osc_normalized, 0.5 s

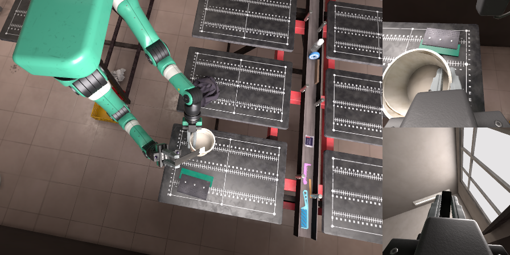R 298 -423 387, 50 -24 83, 15 -93 -35, 20. L 341 -319 124, 4 -66 -75, -100 -8 1, 12. Base. Camera 356 -497 1117, -2 25 -97, 100 9 0

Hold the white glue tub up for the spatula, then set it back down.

[0.299, 0.305, 0.129, -0.329, 0.275, 0.568, 0.99, -0.012, 0.039, 0.220, 0.001, -0.033, -0.218, 1.00, 0.000, 0.000, 0.000]
